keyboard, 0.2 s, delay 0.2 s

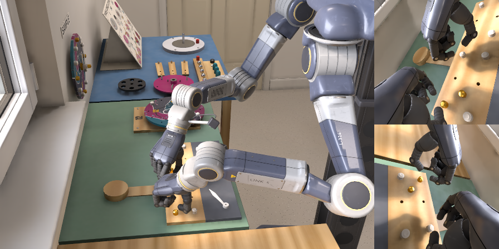R -51 740 911, 0 100 0, -53 0 -85, 12, tips 17 28 106, 18 66 107, 7 44 74, -10 40 66, -22 39 59. L -39 738 789, 0 100 0, 83 0 -56, 12, tips 17 -28 106, 17 -66 108, 7 -43 74, -10 -40 66, -22 -39 60. Base. Camera 760, 0 52 85, 100 1 0

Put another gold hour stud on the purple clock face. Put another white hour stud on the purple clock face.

R> f10 s1 x5 thumb 0 2 -1 index 0 -1 0 middle -1 0 -1 ring 0 1 -1 little 0 1 -1 L> f10 x3 middle -1 0 1
